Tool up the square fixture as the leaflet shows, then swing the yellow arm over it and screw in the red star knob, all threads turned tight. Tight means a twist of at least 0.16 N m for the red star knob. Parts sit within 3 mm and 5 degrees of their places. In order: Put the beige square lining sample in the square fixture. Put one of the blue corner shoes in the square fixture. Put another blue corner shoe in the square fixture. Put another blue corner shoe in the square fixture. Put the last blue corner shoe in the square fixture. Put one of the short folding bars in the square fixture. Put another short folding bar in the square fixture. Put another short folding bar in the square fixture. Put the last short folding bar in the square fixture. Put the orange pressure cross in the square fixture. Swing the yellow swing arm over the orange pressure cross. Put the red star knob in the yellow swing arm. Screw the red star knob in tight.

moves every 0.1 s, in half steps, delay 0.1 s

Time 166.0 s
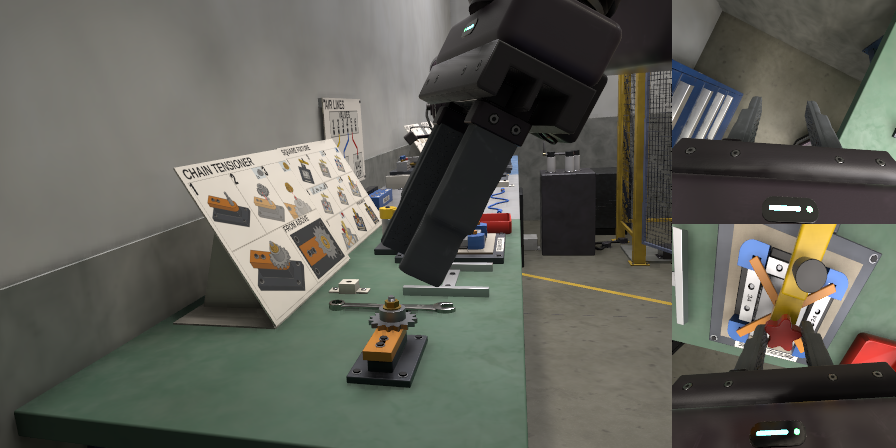C511 R562553565500600500508500600037e606427539 L509520321450587497493500600048e590406296

R504500497499612502500e523522499
R502500497500612500500
R502500497500610500500
R502500497499612502500e523522496
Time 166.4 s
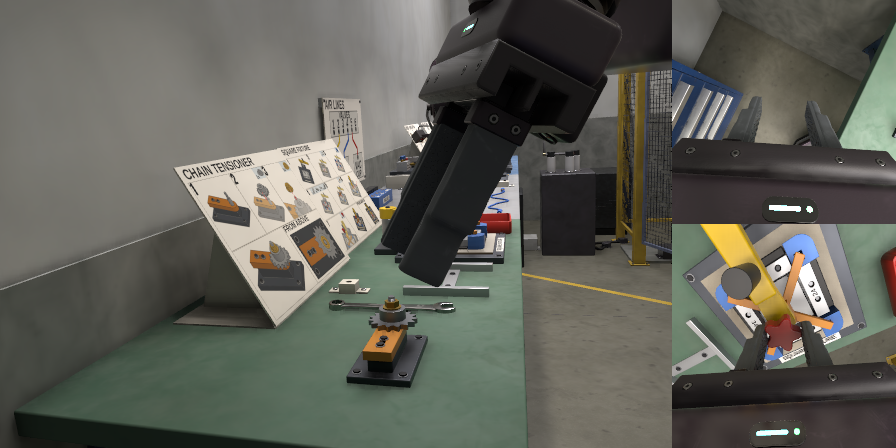C511 R562553564500600500586500550037e610431539 L509520321450587497493500600048e590406296

R502500497499612502500
R500500496500610500500e520526497
R500500496499610502500
R500500496499612502500
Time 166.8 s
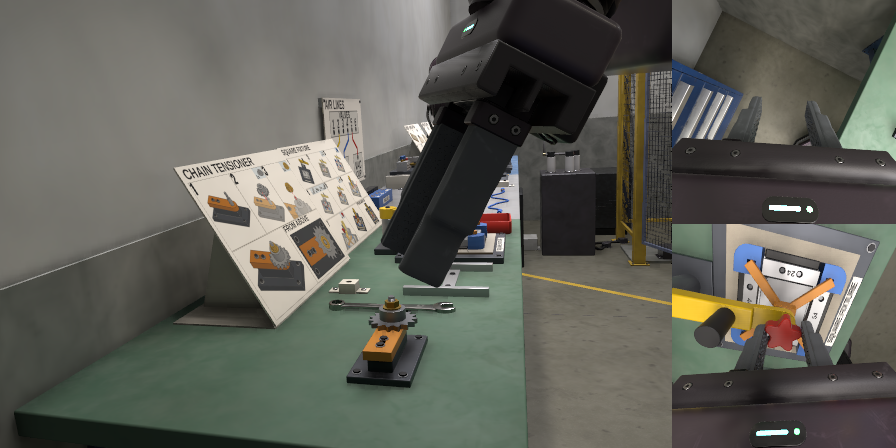C511 R562553564500600500598500478037e615437538 L509520321450587497493500600048e590406296

R500500496499612502500e518526496
R499500497499610502500
R499500497499610502500e516530495
R499500497499612502500
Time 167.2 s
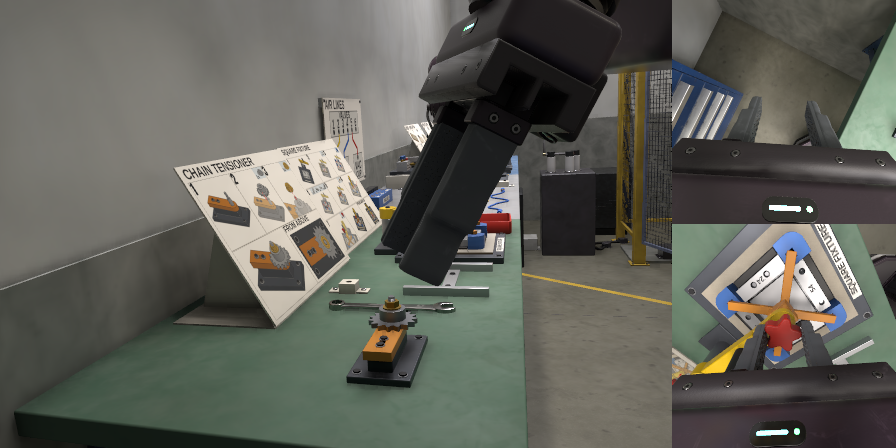C511 R562553564500600500538500407037e618443537 L509520321450587497493500600048e589406296

R499500497499612502500
R499500497499610502500e510528494
R500500500500610500500
R500500500499612502500e510532494
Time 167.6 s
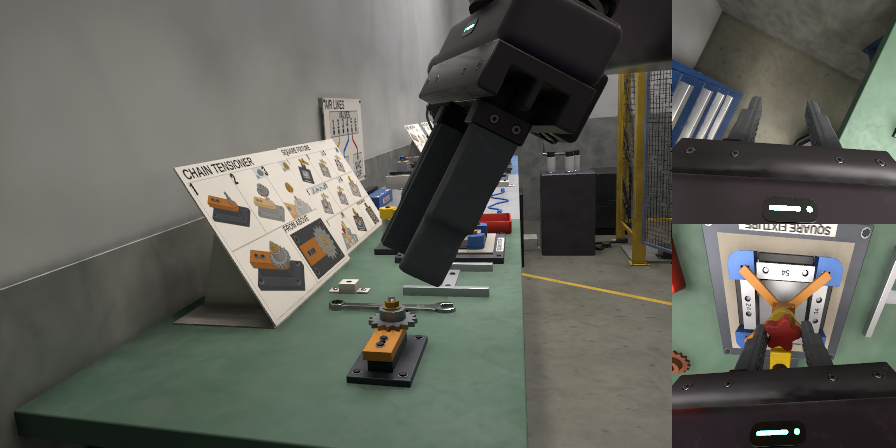C511 R562553564500600500455500411037e620448537 L509520321450587497493500600048e590406296

R500500500501612503500
R500500500500612500500e511530492
R500500500500612500500
R500498500502602501500e509530491
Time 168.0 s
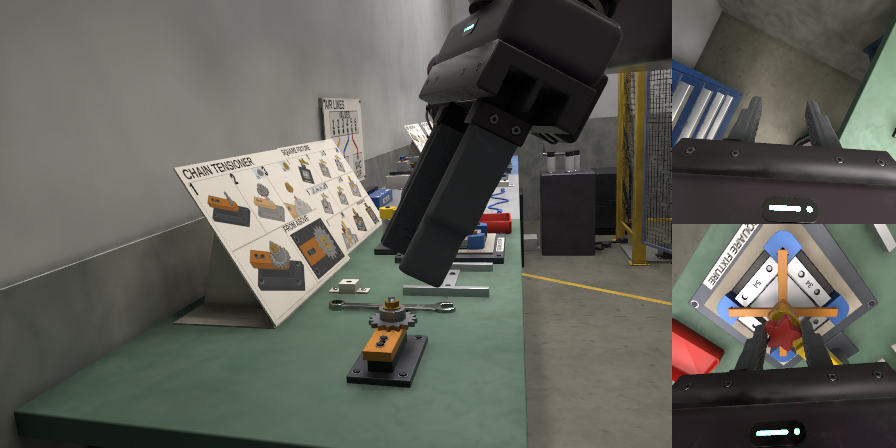C511 R562553564500600500403500476037e623455535 L509520321450587497493500600048e590406296

R501500498502586501500
R501498498500558500500
R501498498500526500500
hold
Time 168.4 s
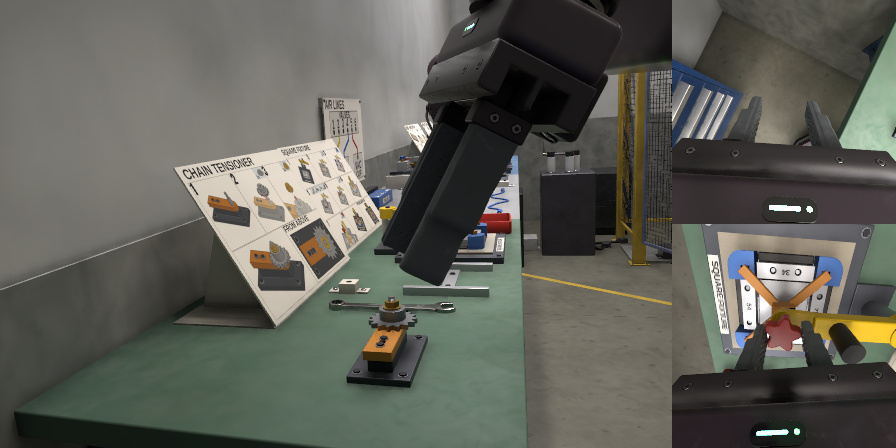C511 R562553564500600500402500520037e623458534 L509520321450587497493500600048e589406296

hold
R501498498500498500515
hold
hold
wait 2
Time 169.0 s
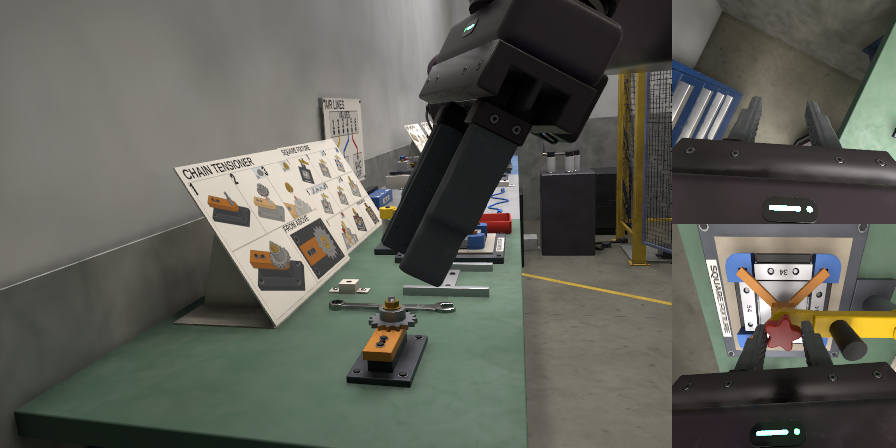C511 R561553564500600500402500521052e623458534 L509520321450587497493500600048e589406296

hold
R504500500502496501500
R504500500502470501500
R504498497500440500500e495488504
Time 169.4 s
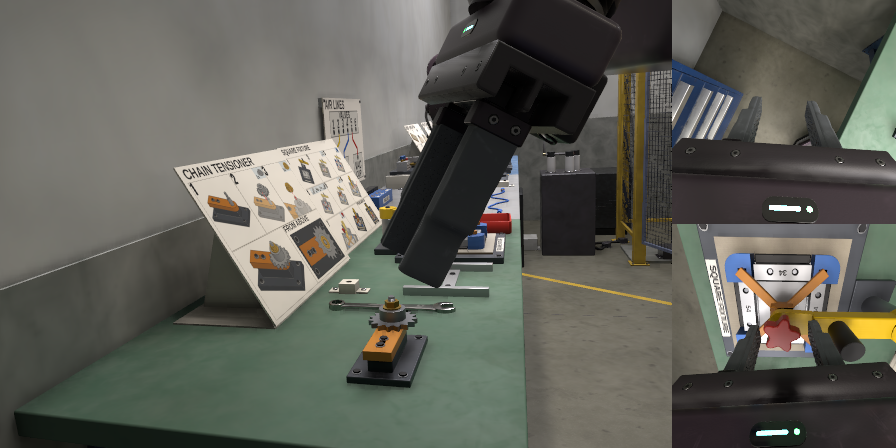C511 R561553564500600501401500516052e623457534 L509520321450587497493500600048e590406296

R502498497500414500500
R502498497500398500500
R502498497500392500500e492474507
R501498498500390500500
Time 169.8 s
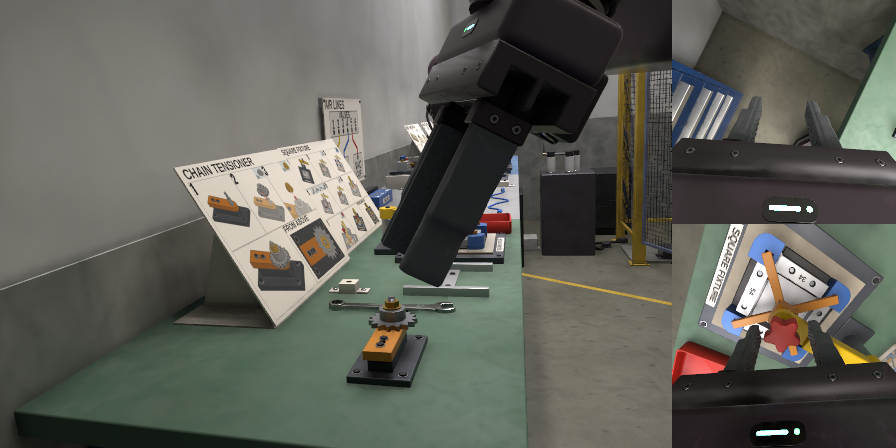C511 R562553564500600500413500450052e622452536 L509520321450587497493500600048e590406296

R503498499500390500500e489474508
R504498497500390500500
R504498497502388501500e491474504
R504498497502390501500
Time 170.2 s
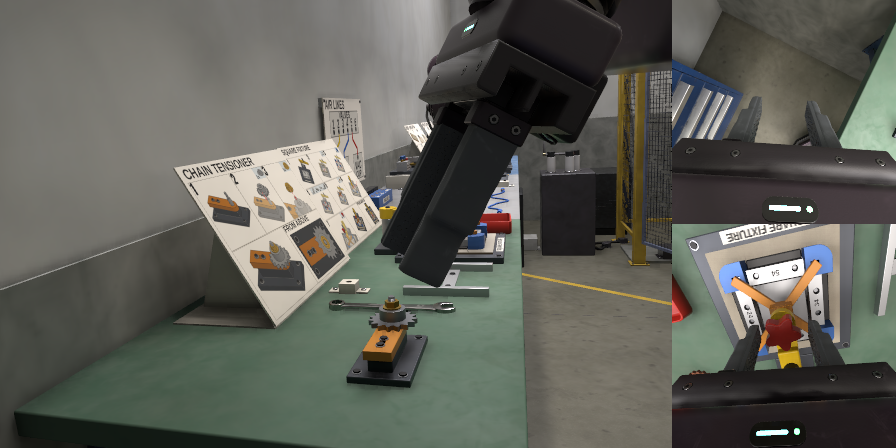C511 R562553564500600500481500402052e620446537 L509520321450587497493500600048e590406296

R503498499500390500500e488476505
R503498499500390500500
R503498499500390500500
R503500499500390500500e486476504
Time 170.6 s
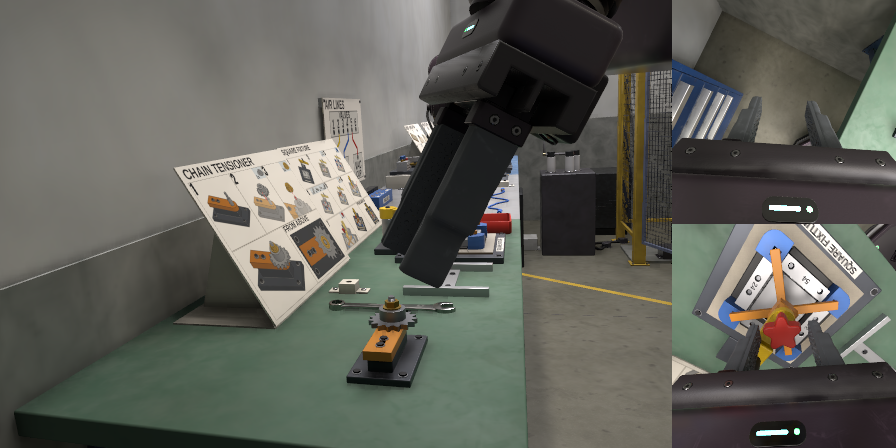C511 R562553564500600500569500428052e616440538 L509520321450587497493500600048e590406296

R502500501502390501500
R504498500502390501500
R504498500500390500500e485478503
R503498499500390500500
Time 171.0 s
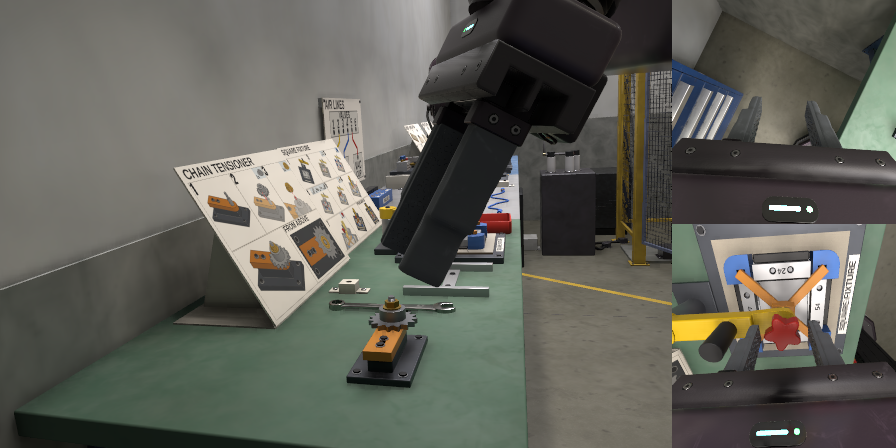C511 R562553564500600500600500504052e613435539 L509520321450587497493500600048e590406296

R501498498502390501500
R502498501502390501500e483482502
R502498501500390500500
R502498501500390500500
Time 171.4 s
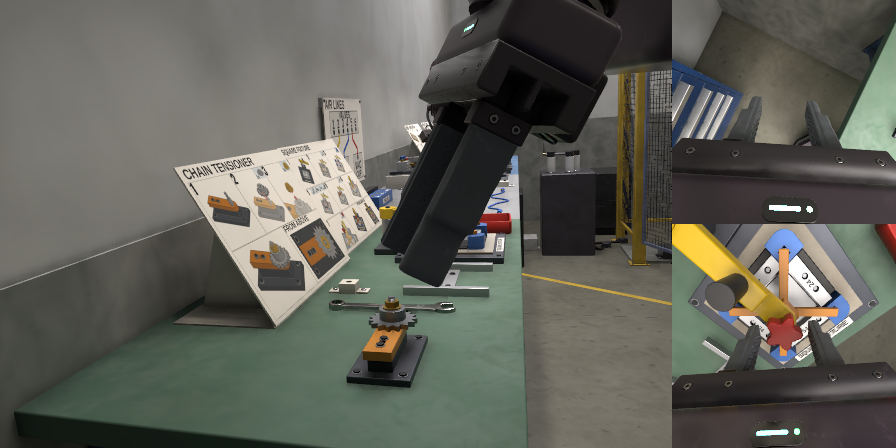C511 R562553564500600500571500571052e609430539 L509520321450587497493500600048e590406296

R501498498500390500500e481482501
R499498497500390500500
R501498498502390501500
R503498499502394501500e482484499
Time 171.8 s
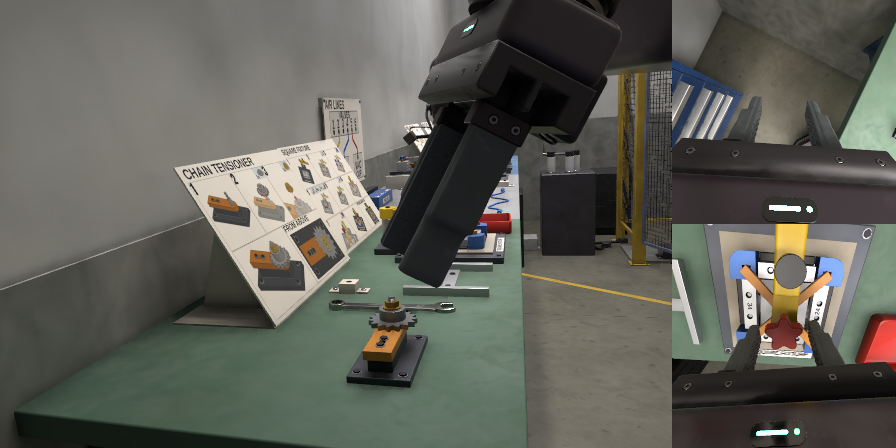C511 R562553564500600500483500598052e604425539 L509520321450587497493500600048e590406296

R501498498500406500500
R501498498500426500478
R503500499500458500500
hold
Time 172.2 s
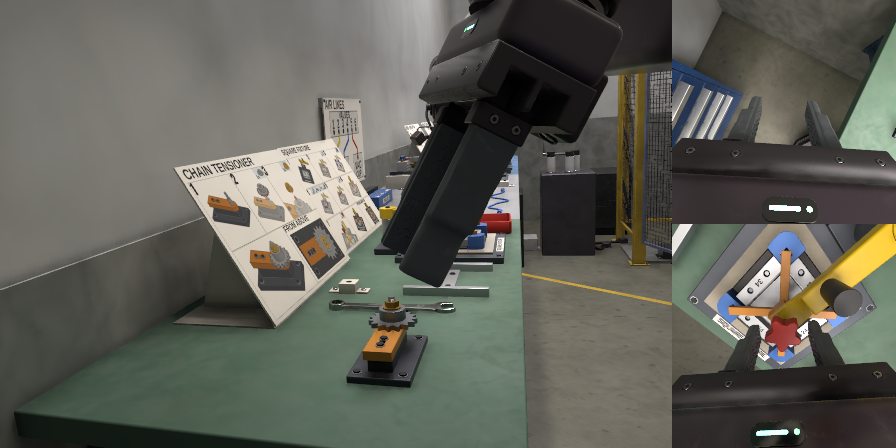C511 R562553564500600500435499576052e601423539 L509520321450587497493500600048e590406296

R501498498
hold
hold
R499498502499504502500
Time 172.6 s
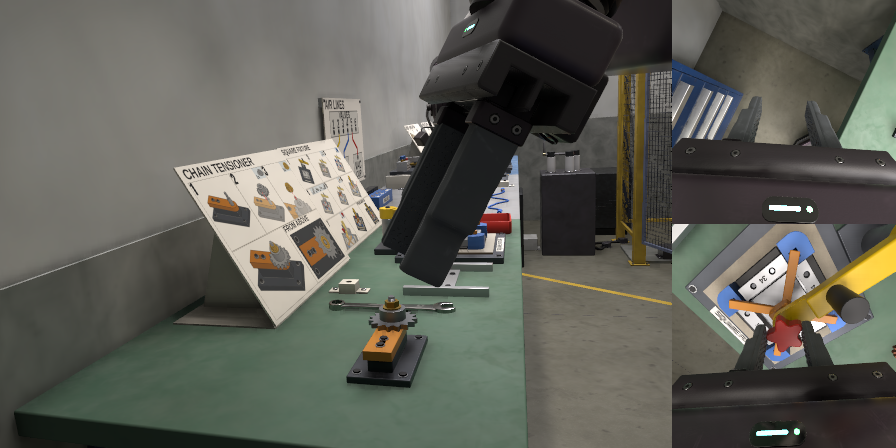C511 R562553564500600500433500575037e601423539 L509520321450587497493500600048e590406296

R499498502499530502500
R500498500502562501490e518512501
R502498501502588501500
R503498504500604500500
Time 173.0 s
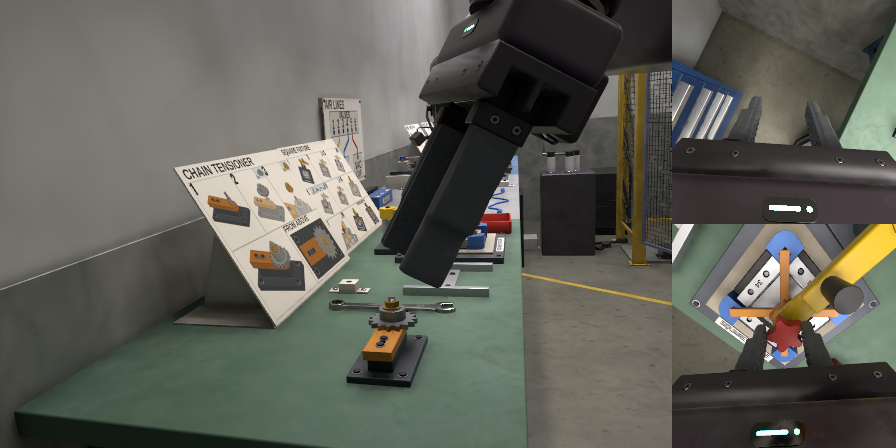C511 R562553564500600500460500592037e603425539 L509520321450587497493500600048e590406296

R503498502500610500500e523518499
R503498499500610500500
R504498497500610500500
R506498497500610500500e524520497
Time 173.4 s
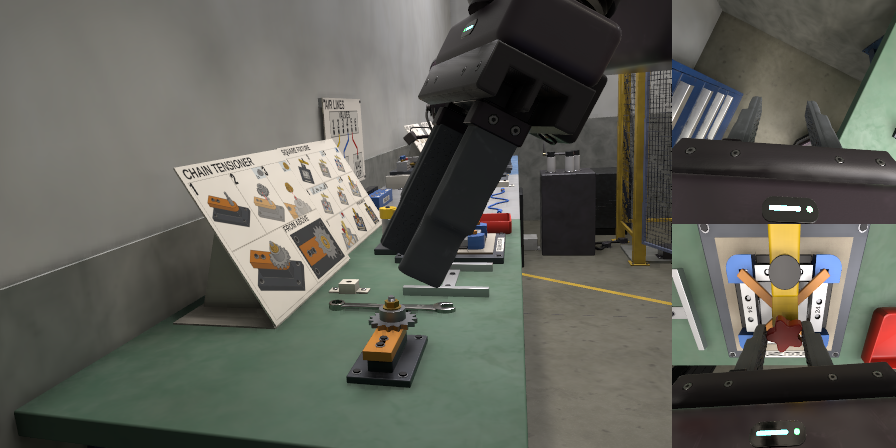C511 R562553564500600500551500586037e608429539 L509520321450587497493500600048e590406296

R506498497500610500500
R506498497500612500500
R506498497500612500500e520524497
R507498495500610500500
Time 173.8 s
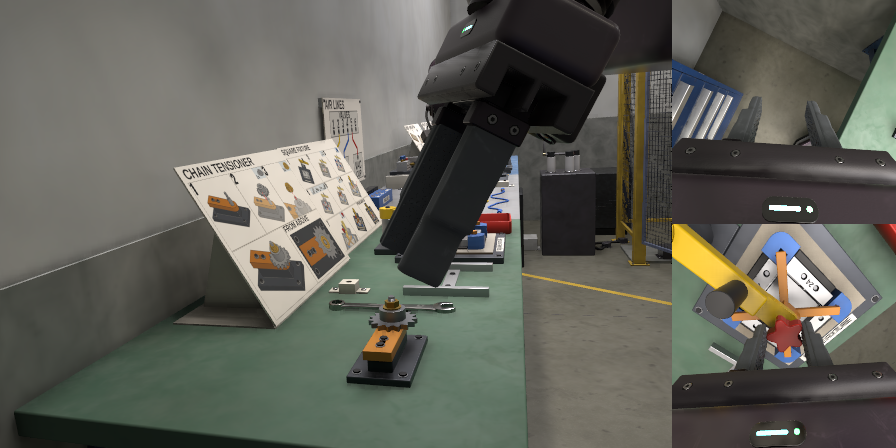C511 R562553564500600500596500528037e612434539 L508520321450587497493500600048e590406296

R507498495500610500500
R506498494500610500500e521524496
R507498492499610502500e522526494
R505496491499610502500e516526495
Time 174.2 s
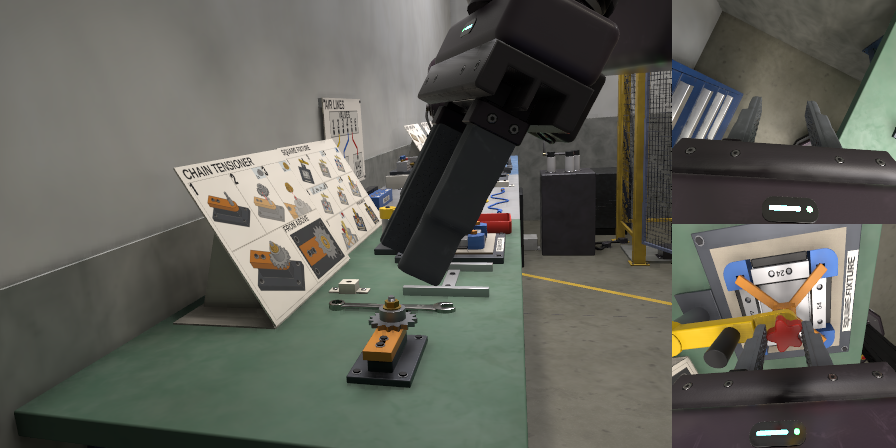C511 R562553565500600501578501438037e616439538 L508520321450587497493500600048e590406296

R503496490499610502500e514528496
R502496492499610502500e516528495
R500496491499610502500e512528495
R500496491499610502500e510530494
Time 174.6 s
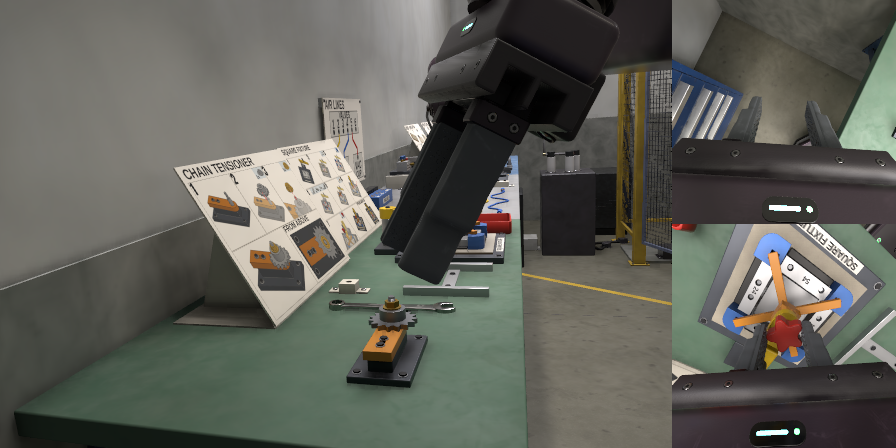C511 R562553565500600501515501401037e619445537 L509520321450587497493500600048e589406296

R499496493499610502500e513532493
R497496494499610502500
R497496494499610502500
R496496495501610503500e511530492
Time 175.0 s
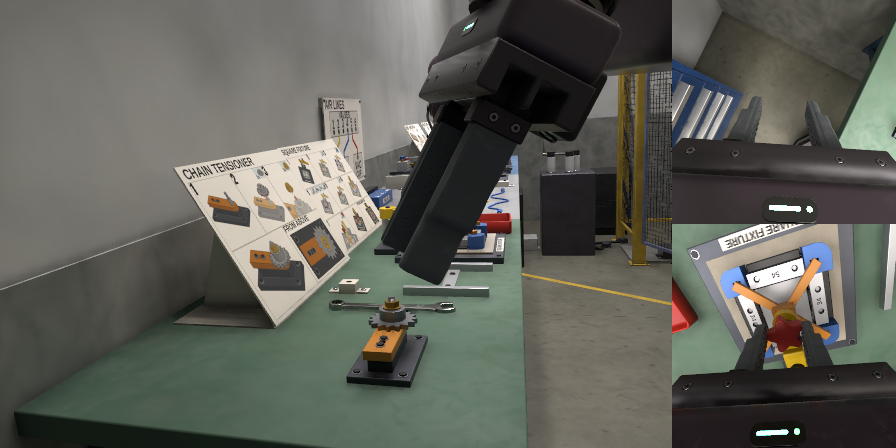C511 R562553564500600500435500424037e622451536 L509520321450587497493500600048e590406296

R495496497501610503500
R497496498501608503500
R496496500501594503500e507530492
R496496500501574503500
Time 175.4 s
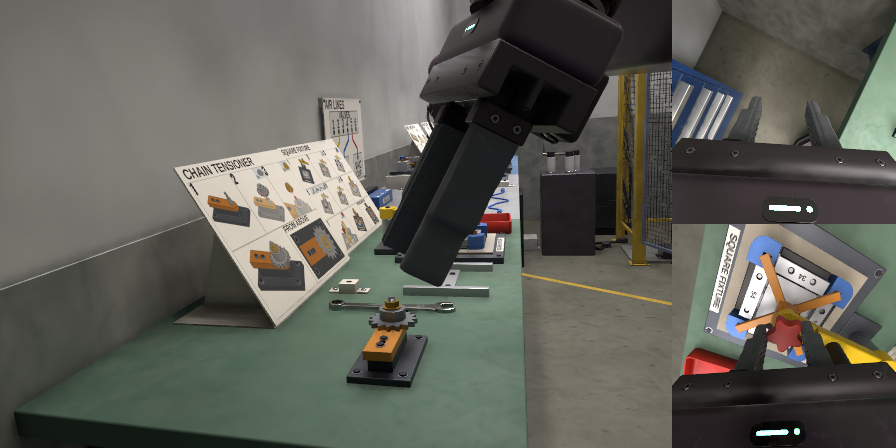C511 R562553564500600500400500496037e623457534 L509520321450587497493500600048e590406296

R496496500501542503500
hold
hold
R496496500502500501515
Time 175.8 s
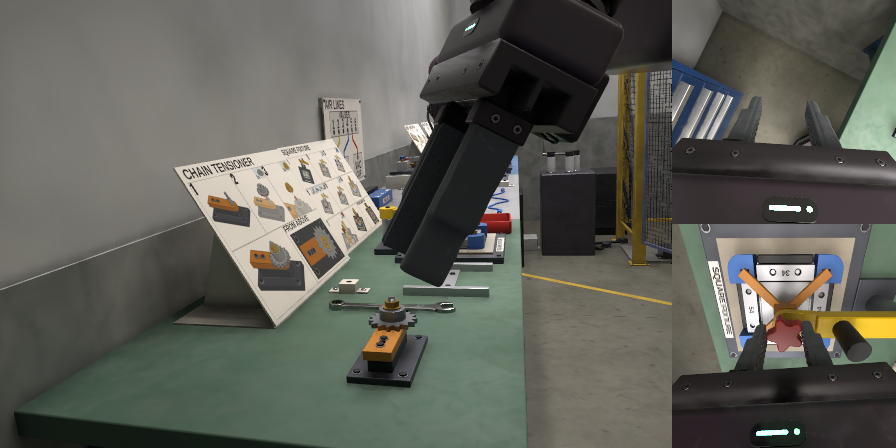C511 R562554564500600500403500522037e624459534 L509520321450587497493500600048e589406296

hold
hold
hold
R502498501500494500500
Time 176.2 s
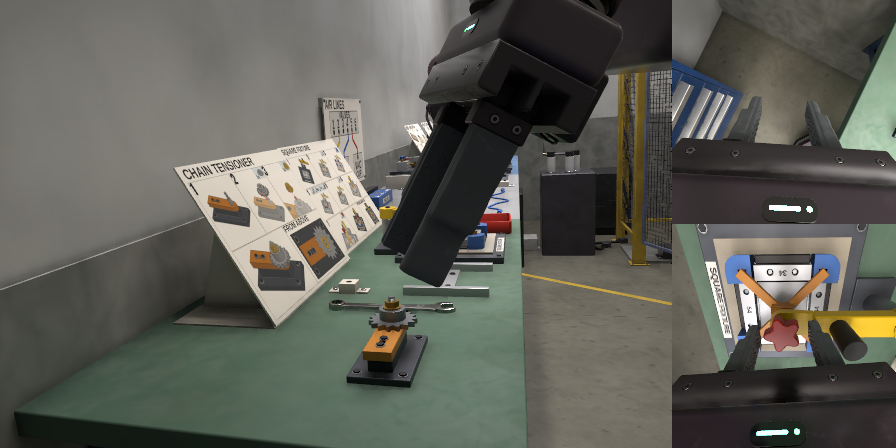C511 R561553564500600500403500522052e624459534 L508520321450587497493500600048e590406296

R503498499500468500500
R504500497500438500500
R504500497500414500500e498482503
R501498498500398500500
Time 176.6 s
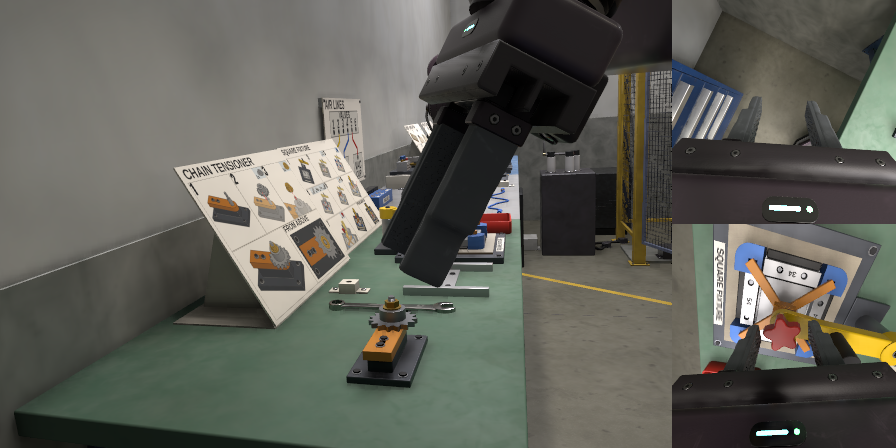C511 R562553564500600500402500480052e623456535 L509520321450587497493500600048e590406296

R501498498500392500500
R502498497500390500500e493470505
R502498497502390501500
R504498497502390501500e494476503
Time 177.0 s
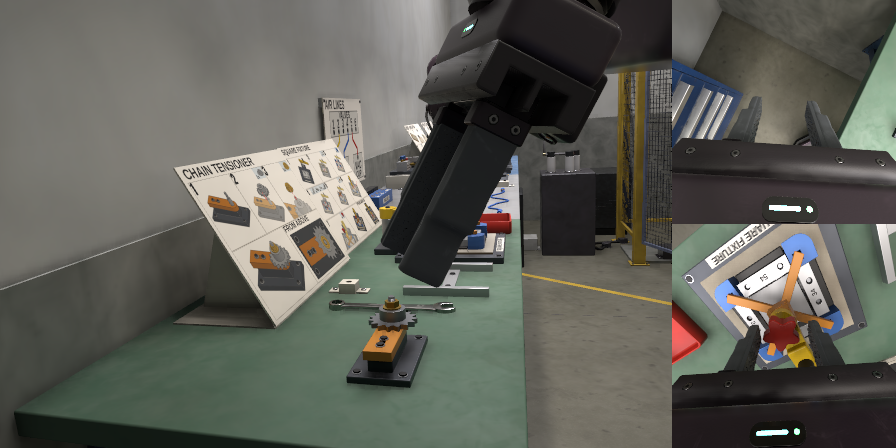C511 R562553564500600501459500409052e621449536 L508520321450587497493500600048e589406296

R505498498500388500500
R503498499500390500500
R503498499500390500500e485474506
R503500499500390500500
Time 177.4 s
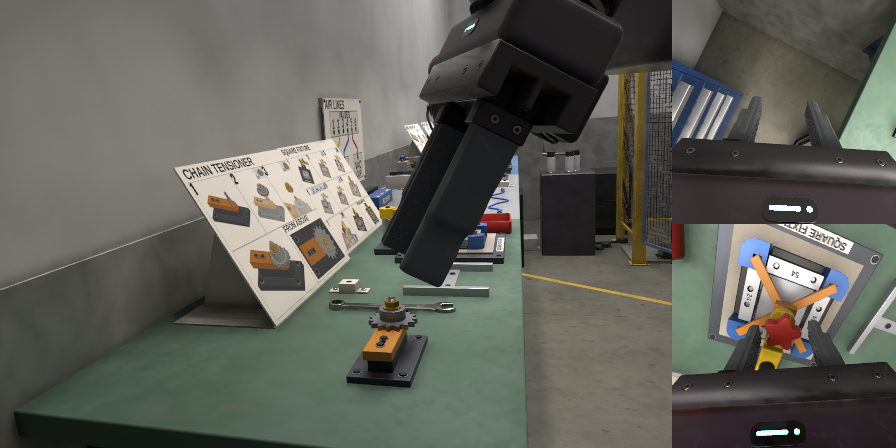C511 R562553564500600500532500405052e618443537 L509520321450587497493500600048e590406296

R503498499502390501500e486476504
R504498497502390501500
R503498499500390500500e484478505
R503498502500390500500
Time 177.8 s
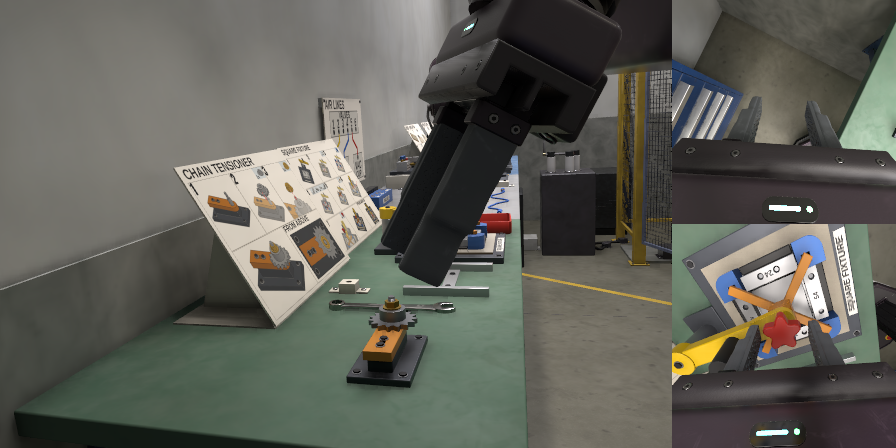C511 R562553564500600500596500472052e615437538 L509520321450587497493500600048e589406296

R503498502502390501500
R503498499502390501500e486478501
R501500498500390500500
R500498500500390500500
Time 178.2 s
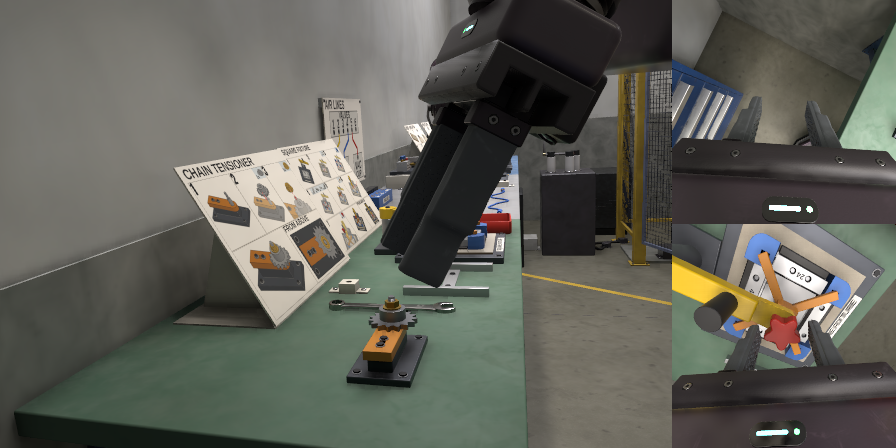C511 R562553564499600500590500544052e611432539 L509520321450587497493500600048e590406296

R503498499500390500500e483482502
R503498499502390501500
R502498501502390501500
R500498500500390500500e481482501
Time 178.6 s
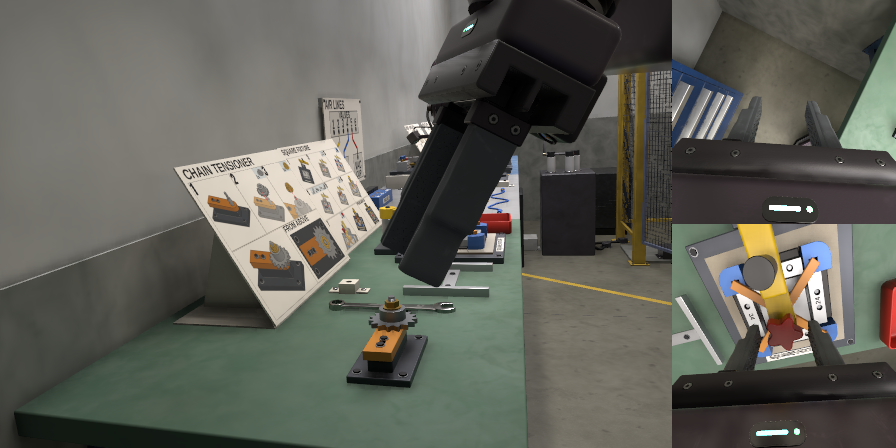C511 R562553564500600500526500597052e606428539 L509520321450587497493500600048e590406296

R501500498500390500500
R501500498500394500500
R501498498500406500500e484488500
R501498498500426500478
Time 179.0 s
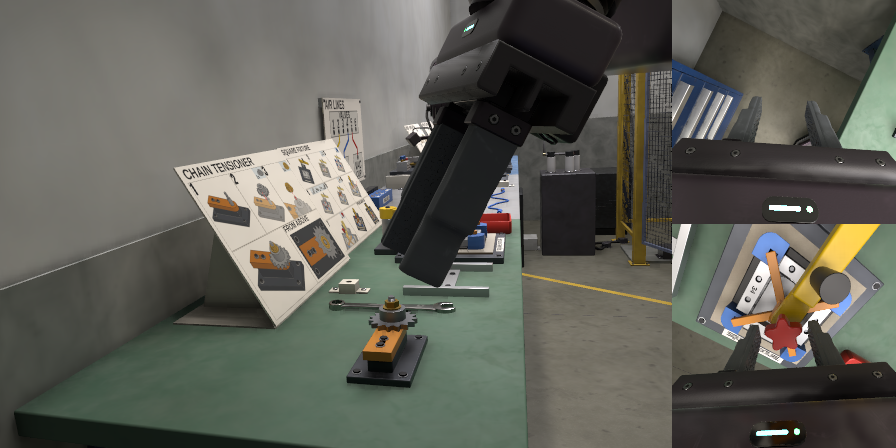C511 R562553564500600500443500582052e602425539 L508520321450587497493500600048e590406296

R503498499500458500500
R503498499
hold
hold
